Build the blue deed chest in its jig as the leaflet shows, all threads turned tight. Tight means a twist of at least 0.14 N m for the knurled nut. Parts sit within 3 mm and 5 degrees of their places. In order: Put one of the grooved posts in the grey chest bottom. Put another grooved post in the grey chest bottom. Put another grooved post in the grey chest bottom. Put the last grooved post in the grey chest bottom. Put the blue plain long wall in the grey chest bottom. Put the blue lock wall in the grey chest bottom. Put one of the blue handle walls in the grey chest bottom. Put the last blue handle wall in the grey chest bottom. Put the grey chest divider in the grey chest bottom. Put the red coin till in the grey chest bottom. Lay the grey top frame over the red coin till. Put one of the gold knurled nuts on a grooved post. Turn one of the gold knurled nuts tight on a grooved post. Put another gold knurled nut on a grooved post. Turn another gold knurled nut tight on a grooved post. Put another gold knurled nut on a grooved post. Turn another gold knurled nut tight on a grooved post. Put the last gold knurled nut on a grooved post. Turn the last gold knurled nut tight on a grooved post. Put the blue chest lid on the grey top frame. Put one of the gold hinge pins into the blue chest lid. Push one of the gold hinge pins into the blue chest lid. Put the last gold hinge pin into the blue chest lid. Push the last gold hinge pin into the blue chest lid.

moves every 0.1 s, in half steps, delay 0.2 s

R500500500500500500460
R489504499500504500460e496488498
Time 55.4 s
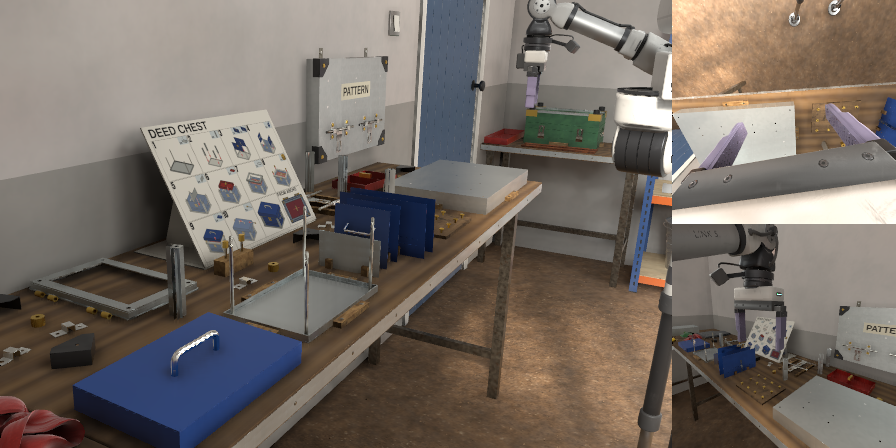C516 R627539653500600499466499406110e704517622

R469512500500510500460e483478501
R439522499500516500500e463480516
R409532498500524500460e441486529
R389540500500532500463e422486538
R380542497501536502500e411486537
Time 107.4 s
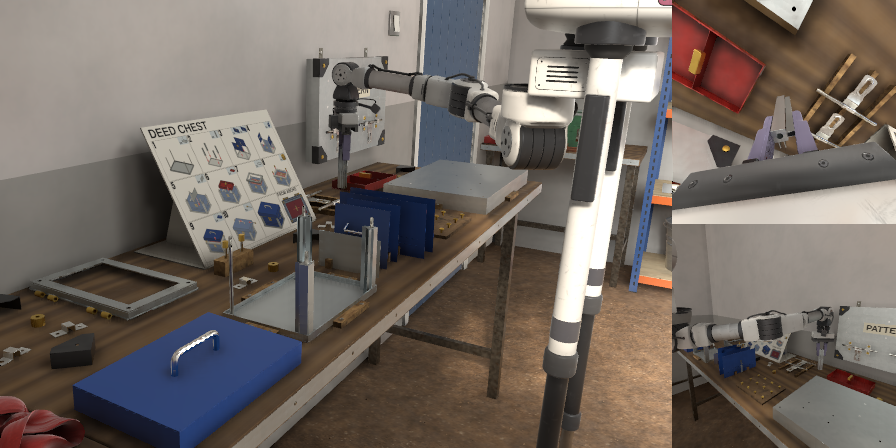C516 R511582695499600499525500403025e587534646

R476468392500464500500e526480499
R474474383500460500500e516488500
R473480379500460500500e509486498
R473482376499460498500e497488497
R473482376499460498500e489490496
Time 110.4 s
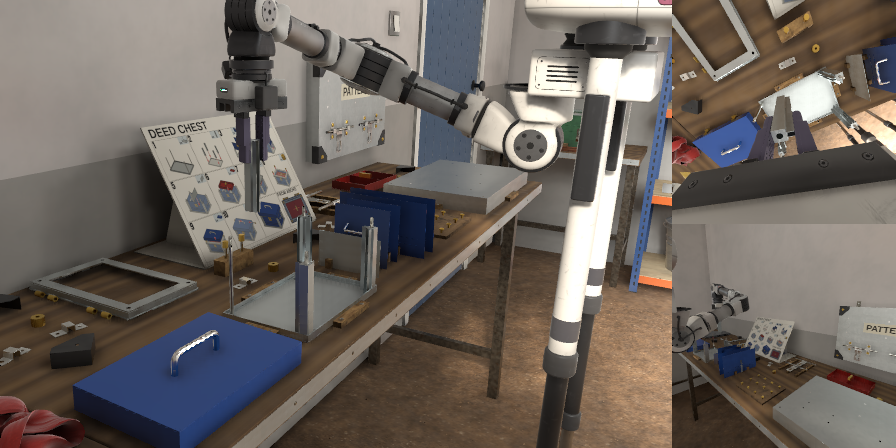C516 R471551502501600500563499578025e518516572

R487518451498484501500e492512454
R492520475498492501500
hold
hold
hold
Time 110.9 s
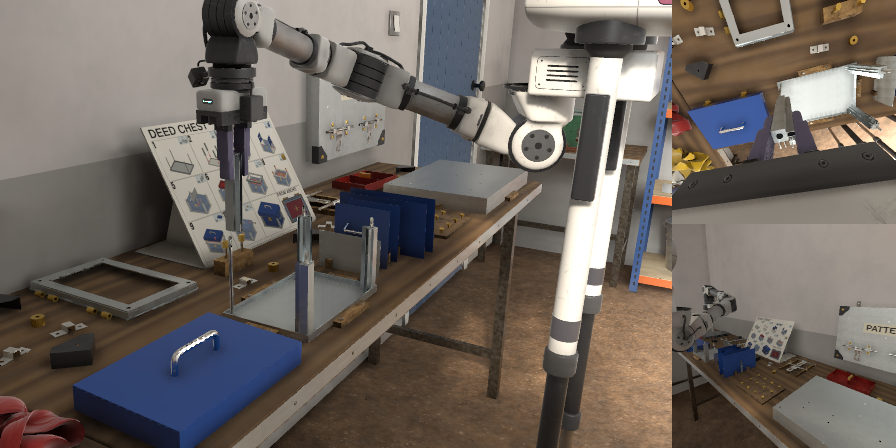C516 R468554487500600500548500588025e516519560

hold
R498502501
R495504504500500503500
R495506504498498504500
R498508501
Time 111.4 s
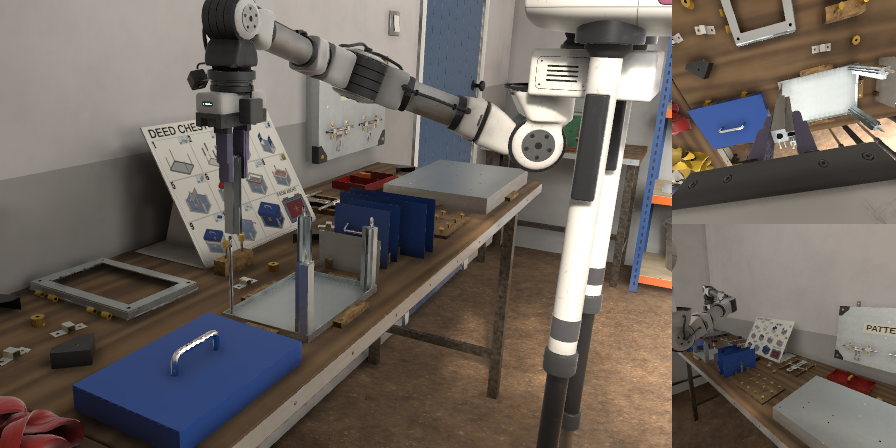C516 R467554487499600500548500588025e516519561

R502508499498500501500
R502508499
R500508500
R501510502
R501510502
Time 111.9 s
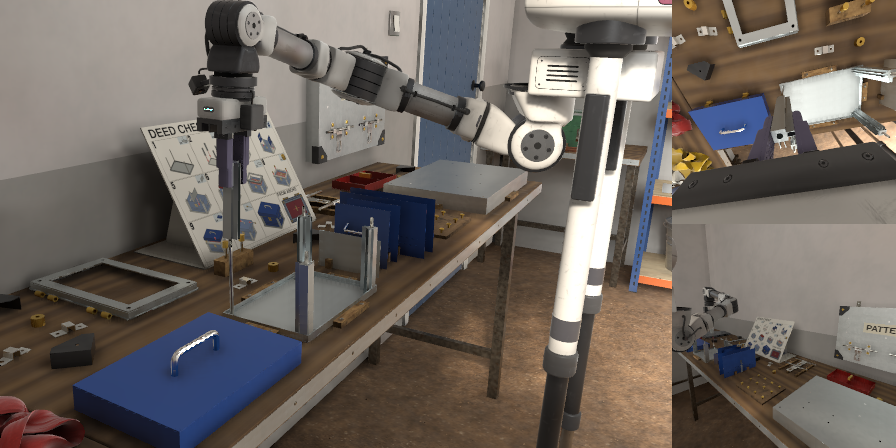C516 R467557487498600499548502588025e516520562

R501508502
R501508502
R501510502
R501510502
R501510502
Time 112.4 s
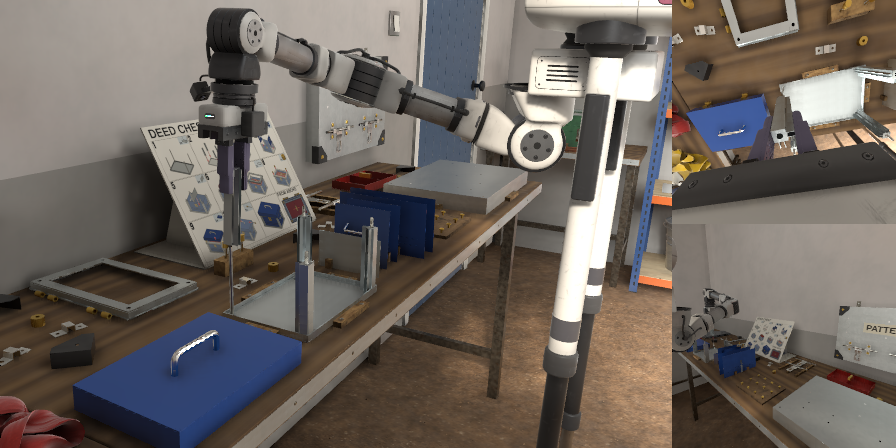C516 R467559487498600498548503588025e515522564

R501510502
hold
R501502502
hold
hold
